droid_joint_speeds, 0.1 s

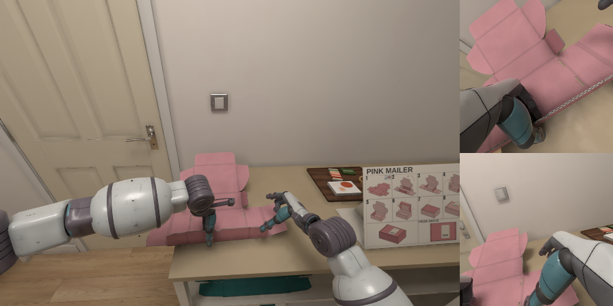R joints 21 25 0 125 26 -54 54, 666 -216 908, 42 60 -68, 89 -42 18, 84, tips 21 -14 152, 21 127 154, 9 54 93. L joints 94 32 -91 103 57 -79 73, 647 7 822, -37 2 -93, -93 3 37, 21, tips 22 -28 153, 29 -67 151, 6 -71 151. Torso joints 472. Base. Camera 206 -12 1456, 85 -11 -52, -13 -99 0

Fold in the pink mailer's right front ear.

[-0.11, -0.04, -0.02, -0.17, 0.00, 0.26, -0.12, 0.29, 0.000, 0.000, 0.000, 0.000, 0.000, 0.000, 0.000, 0.000, 0.000, 0.00, 0.01, 0.00, 0.03, -0.01, -0.01, 0.02, 0.77, 0.000, 0.000, 0.000, 0.000, 0.000, 0.000, 0.000, 0.000, 0.000, 0.000, 0.000, 0.000, 0.00]
